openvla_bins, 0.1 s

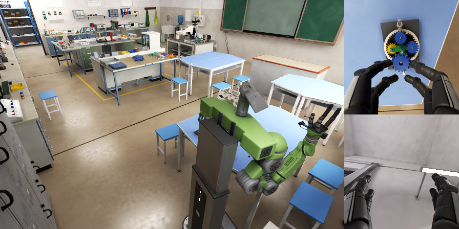R 747 -8 932, -4 -80 -60, -89 31 -35, 126, tips 18 -74 147, 18 74 147, -18 74 147, -18 -74 147. L 323 83 1995, 1 86 50, -84 28 -47, 37, tips 18 25 147, 18 -29 146, -18 -15 144, -18 15 144. Base. Camera 1233, 0 -86 -51

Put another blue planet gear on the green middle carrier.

128 128 128 128 128 128 255 128 128 128 128 128 128 128 128 128 128 128 128 126 137 134 128 125 126 46 128 128 128 128 128 128 128 128 128 128 128 128 128 128 128
